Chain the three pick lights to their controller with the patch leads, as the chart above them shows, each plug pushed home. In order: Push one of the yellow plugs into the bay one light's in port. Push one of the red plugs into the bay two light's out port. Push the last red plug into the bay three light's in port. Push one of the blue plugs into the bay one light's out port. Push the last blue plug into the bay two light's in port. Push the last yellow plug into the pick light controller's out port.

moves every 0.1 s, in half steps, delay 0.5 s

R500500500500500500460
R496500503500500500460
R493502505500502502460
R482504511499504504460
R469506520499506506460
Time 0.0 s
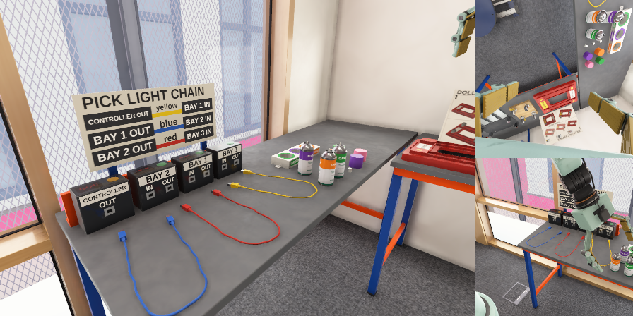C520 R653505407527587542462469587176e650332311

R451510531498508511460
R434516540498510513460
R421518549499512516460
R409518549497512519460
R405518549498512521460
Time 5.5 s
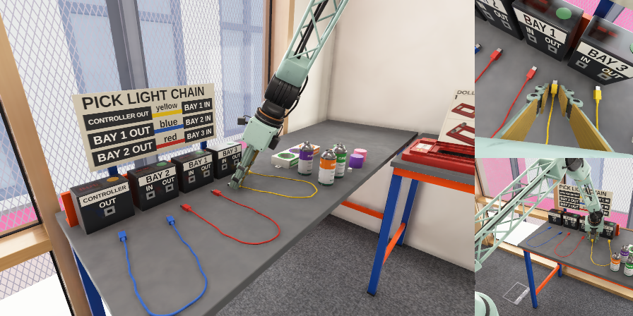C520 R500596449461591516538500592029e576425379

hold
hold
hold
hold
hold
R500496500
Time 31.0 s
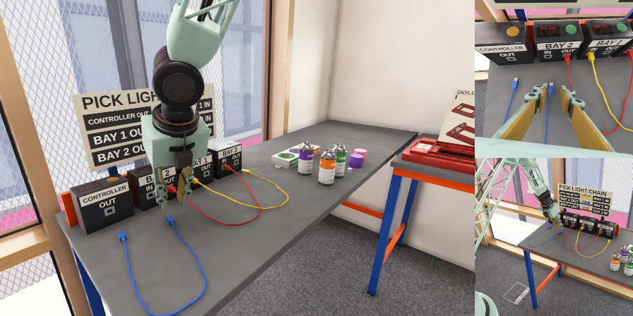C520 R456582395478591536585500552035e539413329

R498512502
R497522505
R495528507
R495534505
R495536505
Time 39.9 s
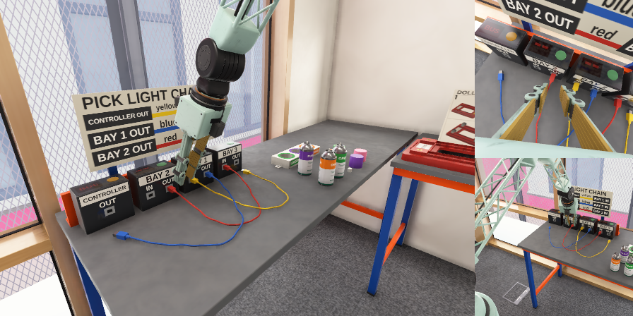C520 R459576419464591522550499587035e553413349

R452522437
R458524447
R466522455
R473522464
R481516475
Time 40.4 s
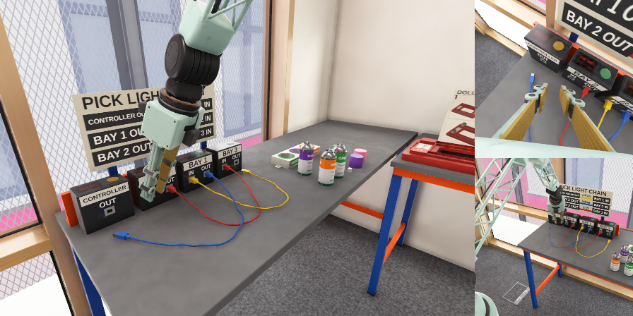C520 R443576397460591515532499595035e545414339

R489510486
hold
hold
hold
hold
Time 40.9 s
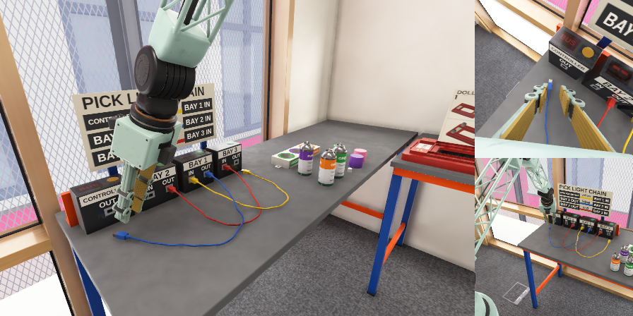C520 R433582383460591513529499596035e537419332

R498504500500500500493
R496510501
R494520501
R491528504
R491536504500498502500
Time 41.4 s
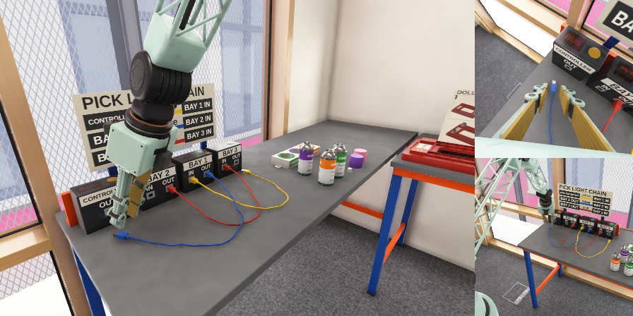C520 R432583381460591513529500596035e536420331

R492540501
R494532501
R496526501
R498518500
R498510500
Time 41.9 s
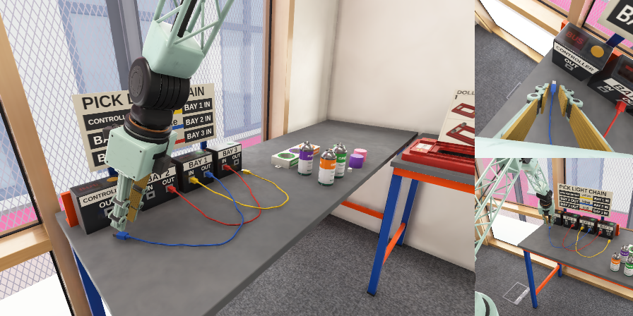C520 R431587382460591513529500596028e535424332

R498504500
hold
R500500500500500500472
hold
R500500500
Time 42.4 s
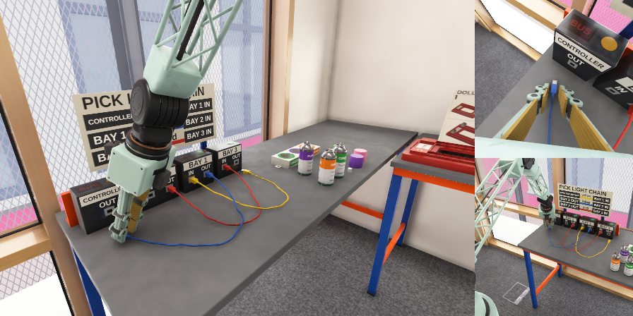C520 R429595382459591512528500596028e533431333

hold
hold
hold
hold
hold
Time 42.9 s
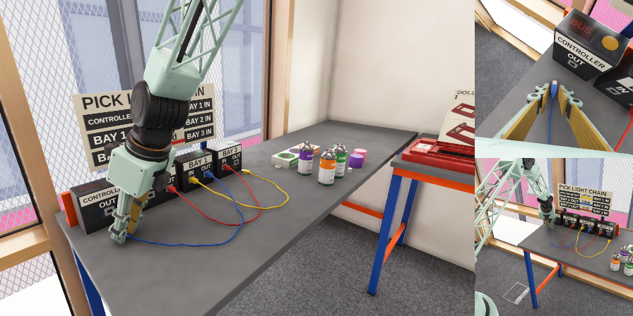C520 R429595382459590512528500596023e533431333

R500498502
R502492502
R505480505
R510468508
R515454514498504500500
R522448519498508498500
R529452525500514498500
R534462531500520498500
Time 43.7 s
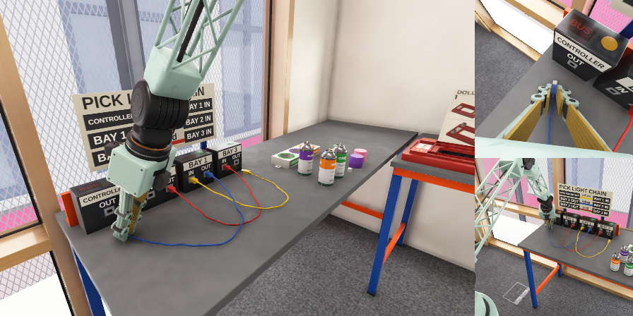C520 R429595382459590512528500596015e533431333

R536476532500526498500
R536484532500530498500
R534492533502530498500
R534498531502530498500
R530500531502528498500
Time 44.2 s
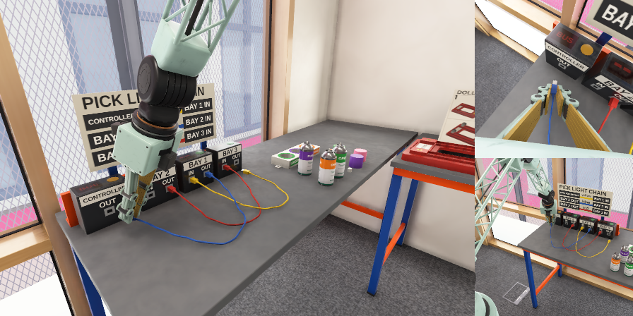C520 R434584387459590514534500594015e538421334

R522504535502526498500
R515512536502524498500
R505520538502518498500
R498522535502510500500
R495522527502504500500
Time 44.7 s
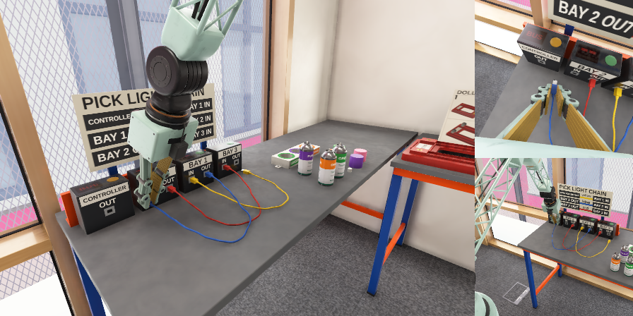C520 R443580395464590523556501583015e541415334

R493518519
R492510512
hold
R498502502
hold
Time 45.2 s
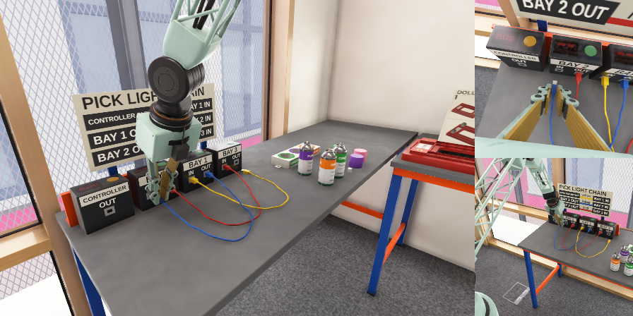C520 R446583404470591529570500572015e540420337

hold
hold
hold
R496500503
R491500508
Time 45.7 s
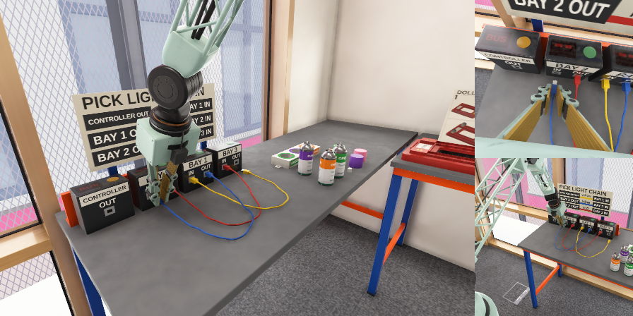C520 R445586407470591530570500571015e539423338

R488500512
R484500515
R486498515
R486500513502502502500
R490500510
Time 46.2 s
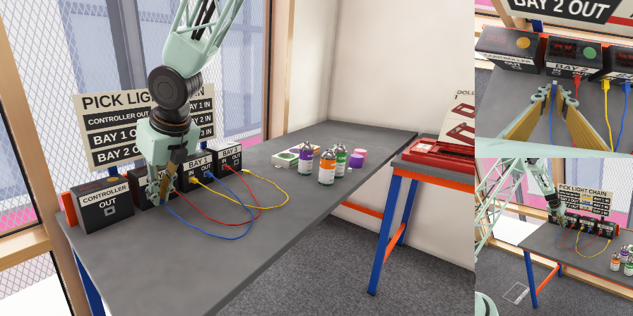C520 R444586407470591530570500571015e539424338

R490500510502500502500
R488500512
R486500515
R486500513
R488500512
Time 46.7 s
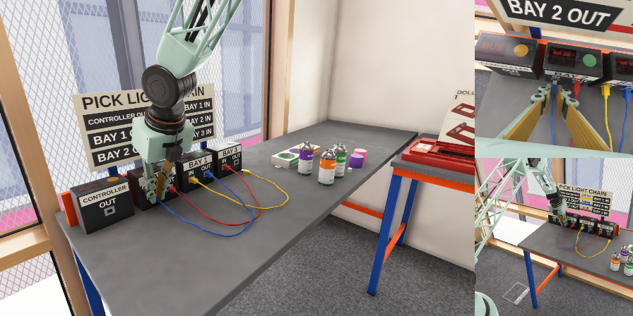C520 R441586411470591530570500571015e538427339

R488500510
R493500507
hold
hold
R494500503
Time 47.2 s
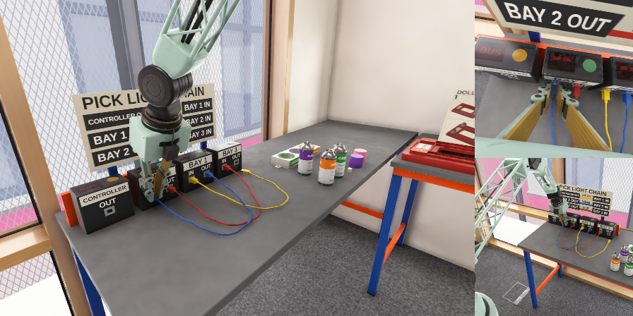C520 R439586413471591530570499571015e538430340

R498500500
R500500500
R500500500498500500520
hold
R500500500
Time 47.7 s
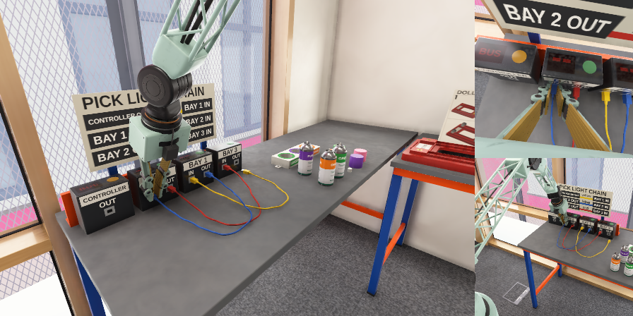C520 R438586413471591529570500571015e537431340

hold
hold
hold
R500498500
R502494498
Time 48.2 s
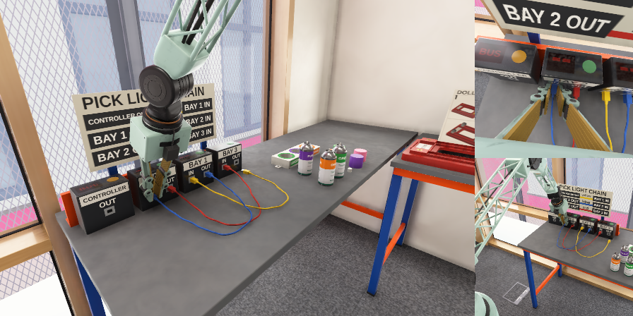C520 R439586413470591530571500571023e538430341

R505486495
R513474494
R524464496
R538462507500498498500
R549464522
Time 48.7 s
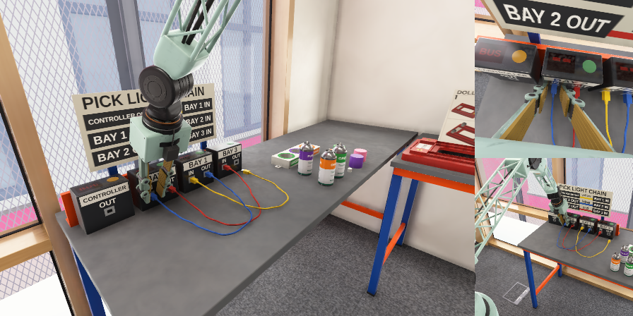C520 R439586413470590530571500571035e538430340

R560478542498498498500
R569490559498498500500
R577498570
R580498573500496498500
R580496575500496498500
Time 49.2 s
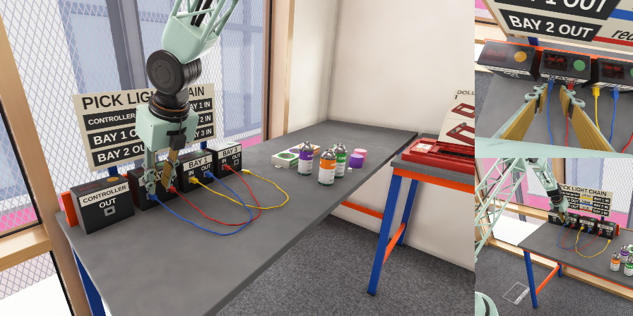C520 R444578413469590531570500571035e541421340

R581500577
R581500577498498500500
R580498573
R582498575500496500500
R580500573
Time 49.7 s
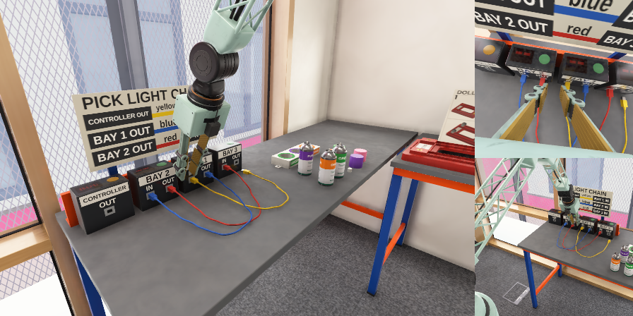C520 R464575429469590530568500573035e552415350

R580504573
R575506570500498498500
R570512563
R563518558
R554524551502500500500
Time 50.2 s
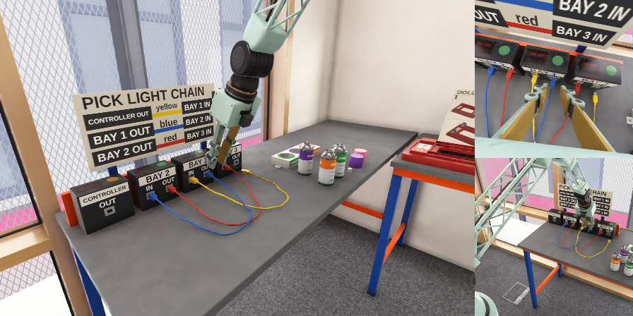C520 R485575450467590528566501575035e566413364

R549524546
R541524537
R534520531
R524514522
R515508514
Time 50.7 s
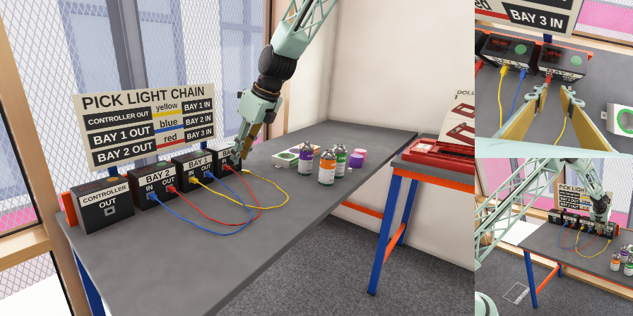C520 R503578467468591527565501576035e578416376

hold
hold
hold
R500504500500500500493
R500510502
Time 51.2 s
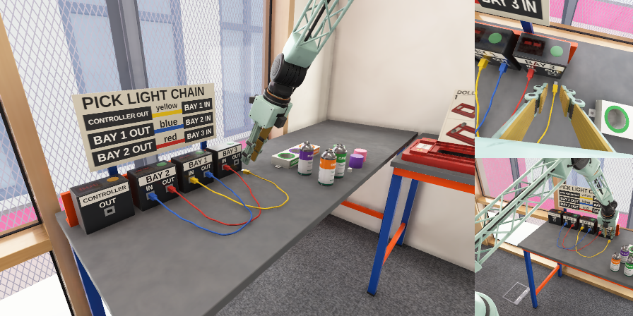C520 R512583475467591527565500576035e584421383

R499520506
R497530509
R495538507
R495538507
R497532505
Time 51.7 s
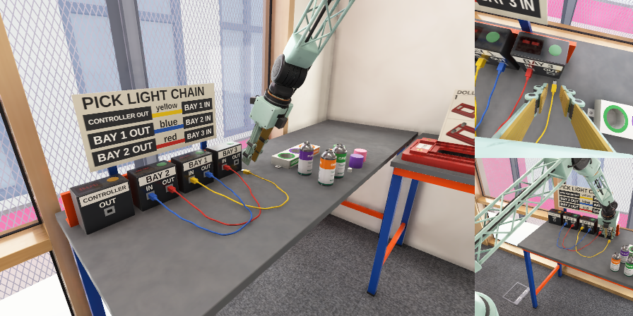C520 R512584475468590528565500576031e585422383

R498526502
R498516502
R498510502
hold
R500502500
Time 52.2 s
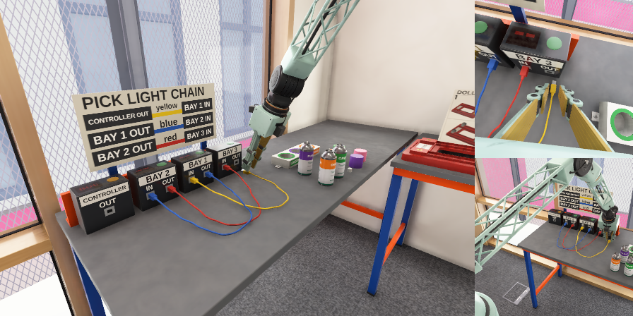C520 R512592477468591527565500576028e583429386

hold
R500500500500502500472
hold
hold
hold
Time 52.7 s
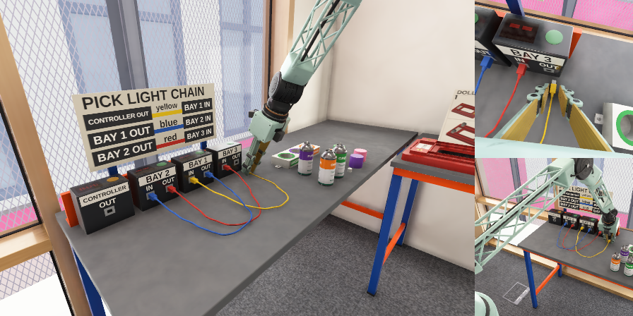C520 R511596478468591527565500576028e583433387

hold
hold
hold
hold
R500498498
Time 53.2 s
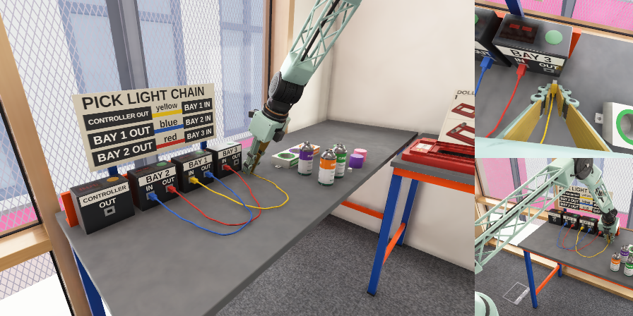C520 R511595478468590528566500575015e582432387

R497496494
R494486487
R490478479
R486464468
R480456457
R472452444
R463454438
R453462431
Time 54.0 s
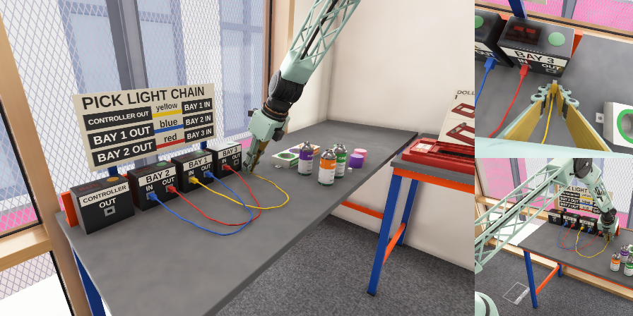C520 R510594476467590528566500575015e582431386

R444470425
R435482422498502498500
R431490421
R427496422
R427498420500500500500
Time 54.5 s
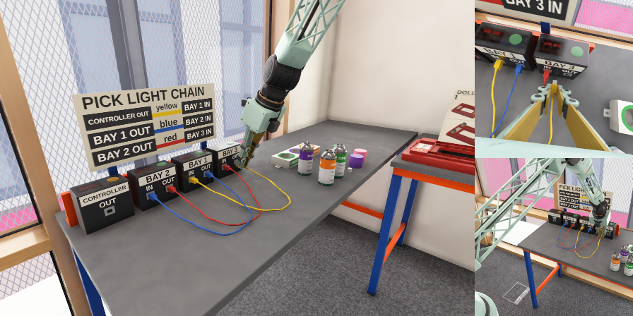C520 R503582463467590529566500575015e578419377

R427498420500502500500
R427498420
R425498422
R425496420498502500500
R425496420
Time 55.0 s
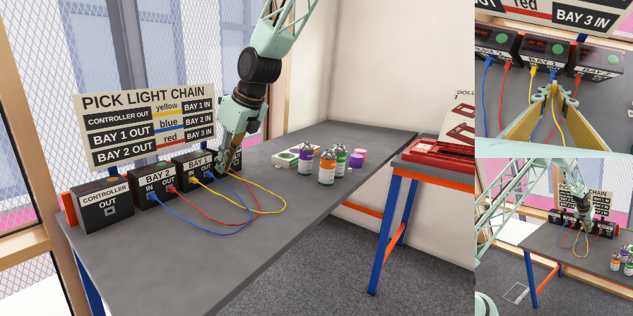C520 R486579442468590529567500575015e567412364

R426498418
R429500419500502502500
R427498420
R427498420
R427500422
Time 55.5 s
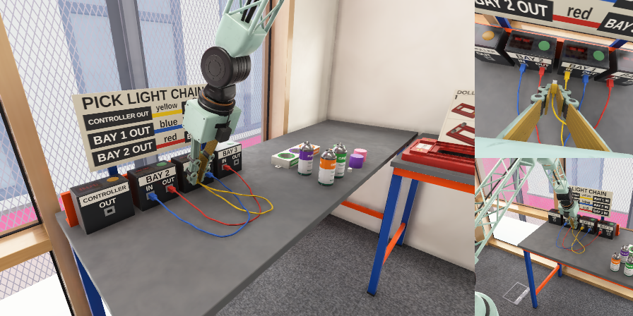C520 R466578421469591529568500573015e554412350

R429502423500502500500
R431504429
R435508442500502502500
R440516460
R449524479
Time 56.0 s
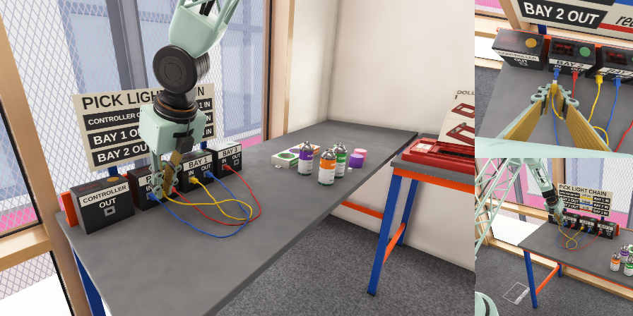C520 R447577400469590529569500572015e542413335

R460528493
R472526503
R483522507
R489514508
R495508505
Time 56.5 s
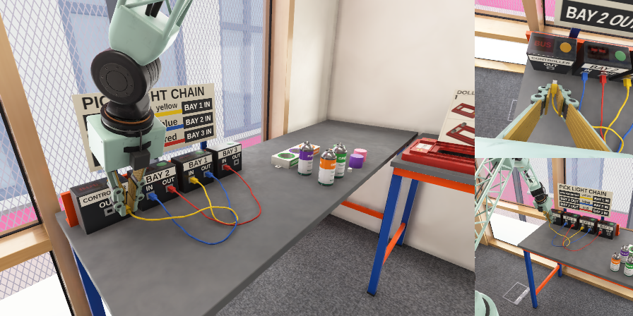C520 R430580384471591530570499571015e532420323

hold
hold
hold
hold
R498500502
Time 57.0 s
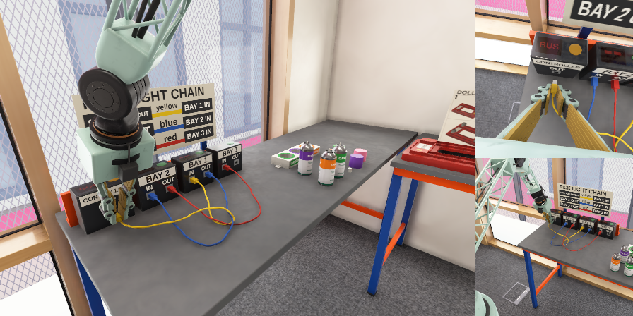C520 R424585385469590530570500571015e529428323

R497500505
R491500508
R488500512
R484500515
R486500515
